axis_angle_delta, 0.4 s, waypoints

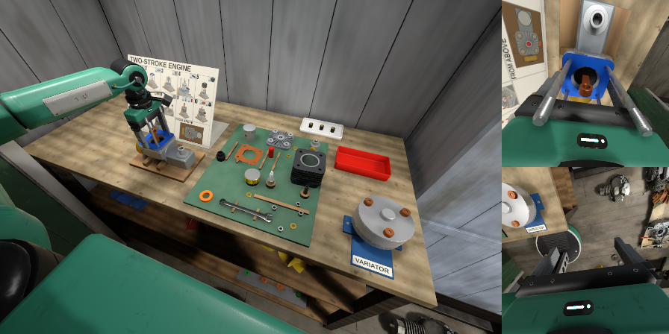R 397 -423 254, 0 0 -100, 0 -100 0, 110. L 524 545 114, 0 0 -100, -100 -1 0, 91. Base. Head 22 46. Camera 128 30 548, 64 26 -73, 37 -93 0

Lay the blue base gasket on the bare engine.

right position: 0.0 0.0 0.0
left position: 0.0 0.0 -0.7; gripper: 8.6
base: 0.0 0.0 0.0
head: -0.1 0.0
